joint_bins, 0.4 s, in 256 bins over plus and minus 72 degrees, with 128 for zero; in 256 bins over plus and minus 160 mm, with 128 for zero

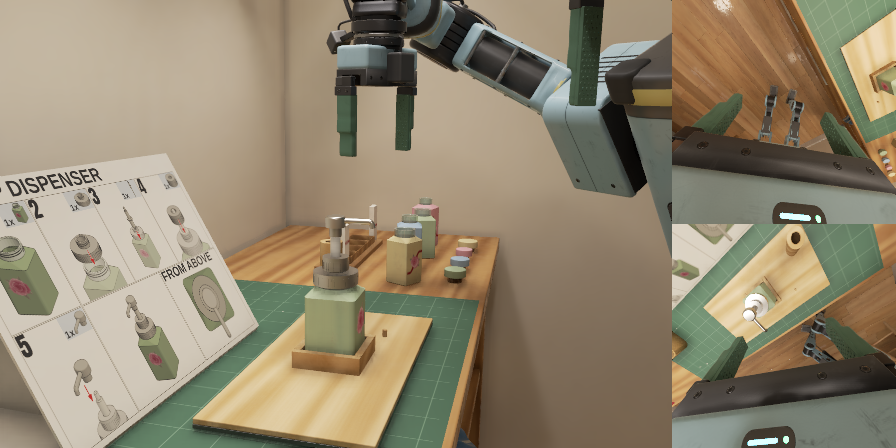R joints -5 119 56 113 119 -96 -71, 418 -335 291, 0 -1 -100, -90 -44 1, 110. L joints 144 24 -76 97 117 -109 81, 425 80 356, 0 0 -100, 0 -100 0, 110. Torso joints 380. Base. Camera 824 421 349, -41 -89 -19, -91 42 0

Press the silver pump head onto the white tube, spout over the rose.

done
